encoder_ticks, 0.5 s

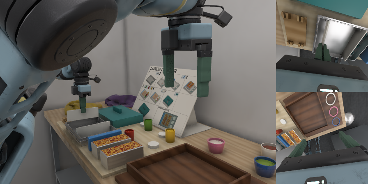R joints -3 137 57 87 128 -102 36, 481 -307 295, 0 0 -100, 0 -100 0, 110. L joints 141 75 -93 131 107 -100 65, 362 329 98, -4 0 -100, 15 -99 0, 3. Torso joints 362. Base. Camera 214 -699 380, 38 90 -20, 92 -39 -3
2016,3602,2694,3042,3502,886,2459,110,3647,2904,989,3534,3265,908,2793,3,362,0,0,2048

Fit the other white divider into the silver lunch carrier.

2016,3602,2694,3042,3502,886,2459,110,3637,2824,970,3543,3223,852,2871,0,362,0,0,2048
